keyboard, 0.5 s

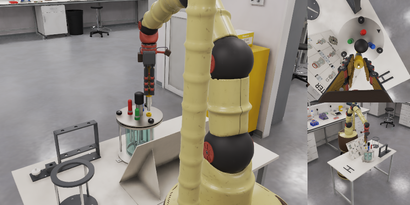R -18 470 1188, 0 100 -2, -5 2 100, 25. Base. Camera 810, 0 41 91, 100 -1 0

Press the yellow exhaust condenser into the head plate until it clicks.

> f8 w1 x25
